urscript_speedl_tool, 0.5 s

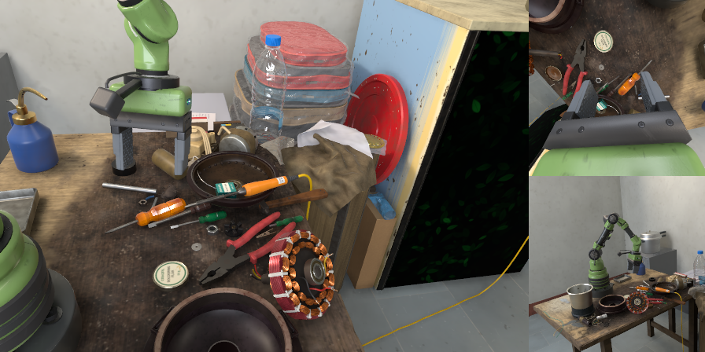R -134 291 454, -1 97 -24, -100 0 5, 68. Camera 455, 4 56 83, 100 -7 0

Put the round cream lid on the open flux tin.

speedl(in_tool([0.052, -0.040, 0.169, 0.22, 0.30, -0.61]), a=5)
rq_move(71)
